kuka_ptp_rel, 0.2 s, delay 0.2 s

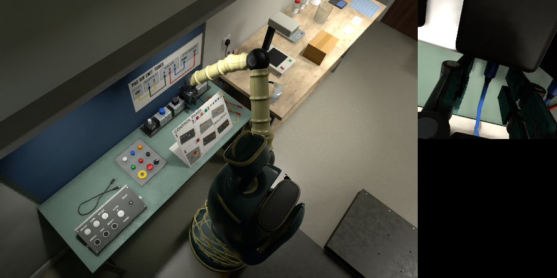R joints 148 28 5 111 -40 -44 24, 682 -361 63, -1 0 -100, -6 -100 0, 43. Torso joints 555. Base. Camera -24 521 1603, 25 -42 -87, -78 -62 8

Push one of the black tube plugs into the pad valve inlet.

PTP_REL {A1 2.01, A2 -0.66, A3 0.32, A4 0.55, A5 1.29, A6 -1.46, A7 0.42}
